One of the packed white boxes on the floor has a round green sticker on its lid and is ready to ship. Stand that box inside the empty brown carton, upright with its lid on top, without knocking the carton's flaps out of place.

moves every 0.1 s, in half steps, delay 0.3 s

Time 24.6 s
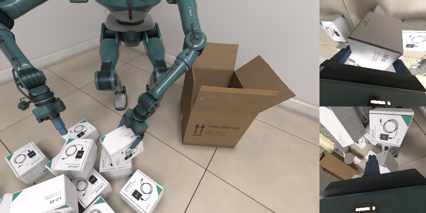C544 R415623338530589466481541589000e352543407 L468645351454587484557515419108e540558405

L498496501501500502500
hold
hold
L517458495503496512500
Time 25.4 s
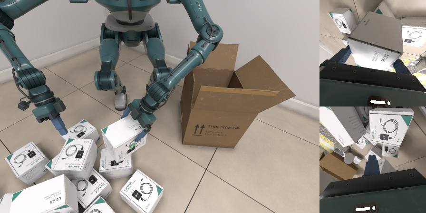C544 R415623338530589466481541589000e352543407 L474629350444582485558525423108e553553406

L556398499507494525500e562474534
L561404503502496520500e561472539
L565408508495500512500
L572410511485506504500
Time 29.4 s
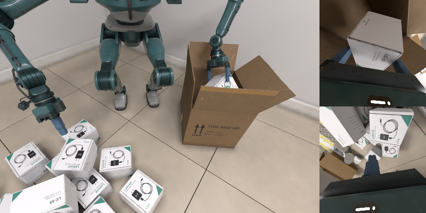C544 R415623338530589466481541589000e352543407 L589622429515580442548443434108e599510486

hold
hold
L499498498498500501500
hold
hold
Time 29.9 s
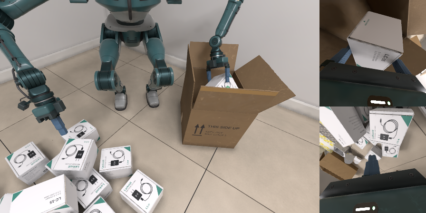C544 R415623338530589466481541589000e352543407 L589622429515580442548443434108e599510486

L501544502495496497500
L499590504491492496500
L495614506486490496500
L499610504486490496500
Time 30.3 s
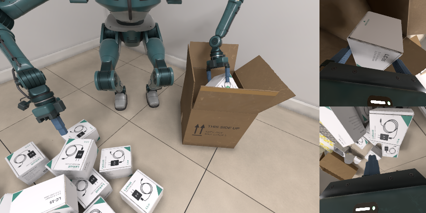C544 R415623338530589466481541589000e352543407 L589622429516579441549442435108e599510486

L500610500488490495500
L503610497488490495500e463616444
L503608497488490495500e451616454
L505608494488490495500e438616466
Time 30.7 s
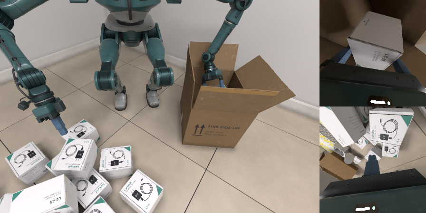C544 R415623338530589466481541589000e352543407 L589646429522573435551435444108e600531472

L505606496488490495500e426614480
L507596494488492493500
L506580498492494494500
L504562501
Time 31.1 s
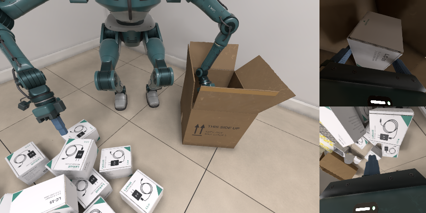C544 R415623338530589466481541589000e352543407 L589668428528566430553429454108e590555463

L505542503
L502530501500500500500
L502518499
L501512502
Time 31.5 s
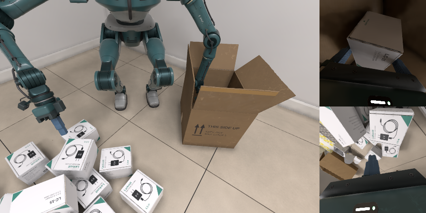C544 R415623338530589466481541589000e352543407 L590684427532561428552425459108e574574462

hold
hold
hold
L500502500502500501510
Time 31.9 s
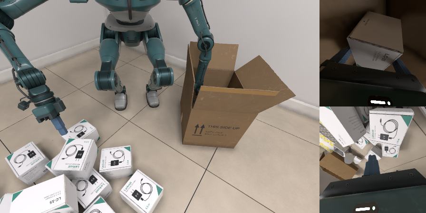C544 R415623338530589466481541589000e352543407 L590687428532560427551424460108e567579463

L500498500
L496496501506500507500
L491494505507500510500
L490494507507500510500
L490494507507500510500
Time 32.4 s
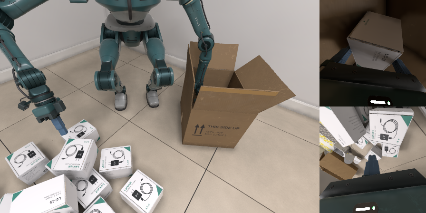C544 R415623338530589466481541589000e352543407 L590687428532561427552425459108e567579463

L493496504507500509500
L495500504505500509500
L495506504505500509500
L495508506505500509500
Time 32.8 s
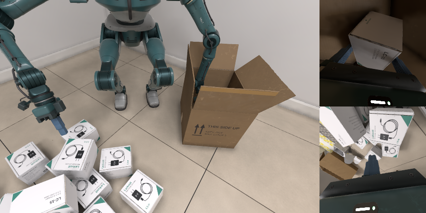C544 R415623338530589466481541589000e352543407 L588686429527567431557431456110e573574462

L493512506507500510500
L491516507508500512500
L488520508510500512500
L484522511510500514500
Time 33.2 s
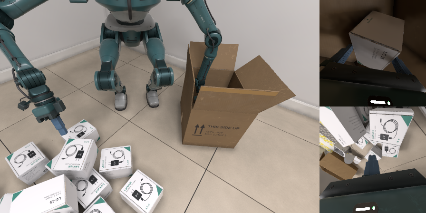C544 R415623338530589466481541589000e352543407 L587686429524569432560434455110e575573462

L481526514513500517500
L479522514517500522500
L475492515523500531500e546452480
L473454516528500538500e579410479
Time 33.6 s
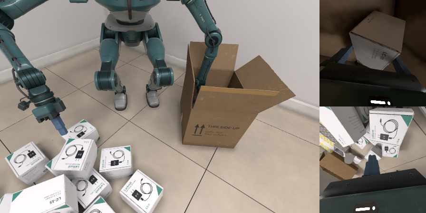C544 R415623338530589466481541589000e352543407 L587686429522570432562436454110e575572462

L482418509522504533500
L501392498512506519500
L503390495505510511500
L506390492502512506500
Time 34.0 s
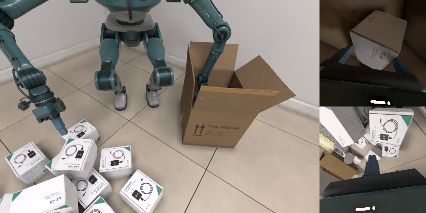C544 R415623338530589466481541589000e352543407 L583680431510580441570452448110e583564460

L507392490501512504500
L509392487501512502500
L509392481501512502500
L510394476499510502500
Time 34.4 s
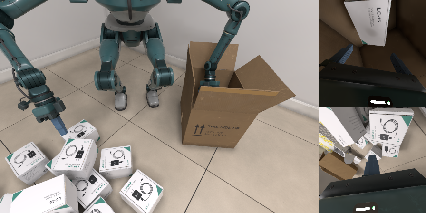C544 R415623338530589466481541589000e352543407 L585657430501583444569459441110e597541465

L510396470499510502500
L509400466500510500500
L508406462500508500500
L508412462498508501500
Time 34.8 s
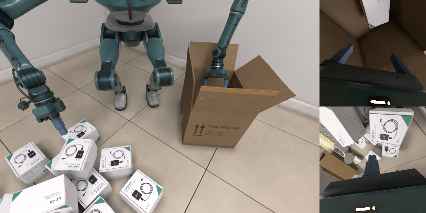C544 R415623338530589466481541589000e352543407 L587635427496583444565460436110e601520477

L508418462499508502500
L507420460498508501500
L508418456500508500500
L508414450500508500500
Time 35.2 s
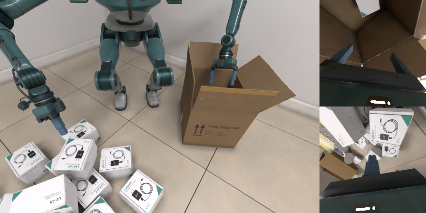C544 R415623338530589466481541589000e352543407 L589616419493583445561460432110e599507487

L507406446500508500500
L509404445498506501500
L510406447498506501500
L512406447498508501500
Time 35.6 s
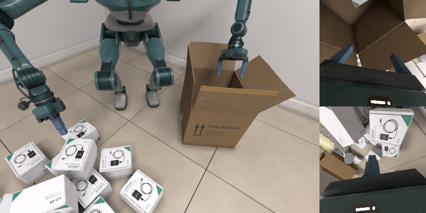C544 R415623338530589466481541589000e352543407 L591599410490583445557460428110e597493484

L510416454500508500500
L504452472
hold
hold
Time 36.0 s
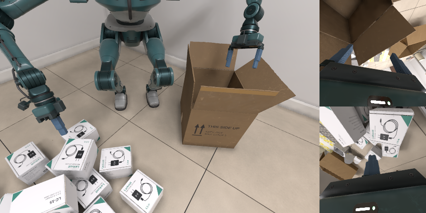C544 R415623338530589466481541589000e352543407 L593579399487583446554460426110e593482483

L500500500
L503512503501498502500
L511552516507494504500
L520590526516490506500e523536464
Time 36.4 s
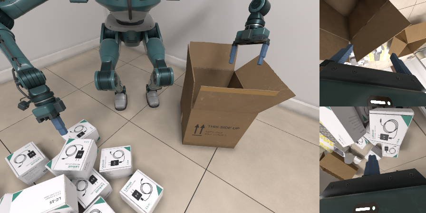C544 R415623338530589466481541589000e352543407 L593575397486583446553460425110e592480483

L523608531518488505500e527544455
L522608533518486505500
L520608534519486507500
L518606534519486507500
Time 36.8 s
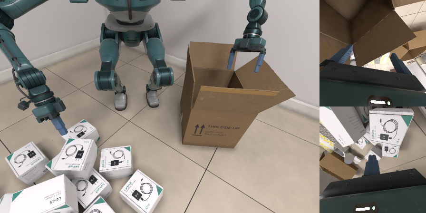C544 R415623338530589466481541589000e352543407 L596588401486586451558467425110e594484480

L516606535520482505500e517570472
L514602535518478503500
L510592535515474502500
L507584533513472501500e500588535
